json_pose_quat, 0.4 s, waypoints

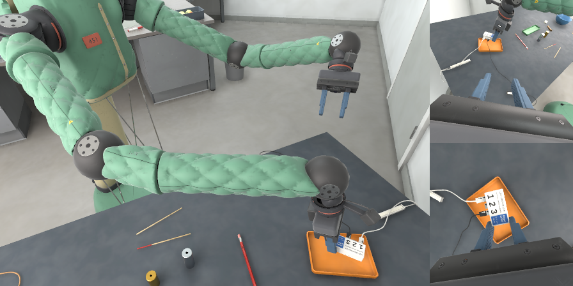R 1107 -279 846, 28 0 -96, 0 -100 0, 34. L 1012 33 995, 10 -76 -64, -99 -10 -3, 45. Camera 1057 -696 1471, -40 64 -65, 88 48 -7
{"right": {"position": [1.107, -0.279, 0.846], "rotation": [0.001, -0.990, -0.002, -0.139], "gripper": 0.034}, "left": {"position": [1.012, 0.033, 0.995], "rotation": [0.273, 0.667, -0.613, 0.325], "gripper": 0.045}}

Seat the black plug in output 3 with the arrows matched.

{"right": {"position": [1.107, -0.280, 0.827], "rotation": [0.000, -0.990, -0.002, -0.140], "gripper": 0.029}, "left": {"position": [1.012, 0.033, 0.996]}}
